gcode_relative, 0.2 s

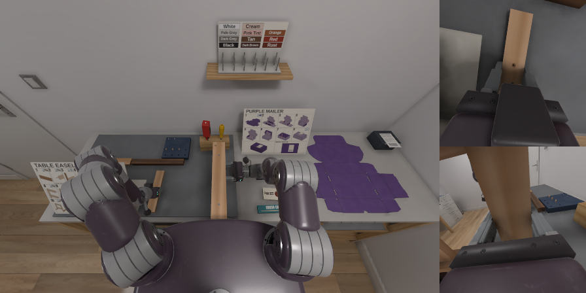R 442 -8 138, 2 100 -1, 100 -2 0, 70. L 396 346 31, 52 -2 -85, -4 -100 0, 45. Base. Head -1 53. Camera 17 -1 922, 60 -1 -80, -2 -100 0

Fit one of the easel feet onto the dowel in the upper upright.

T1 G91 G1 X0.0 Y0.0 Z0.0 A0.0 B0.0 C0.0 S59.6
T2 G91 G1 X0.0 Y0.0 Z0.0 A0.0 B0.0 C0.0 S34.5
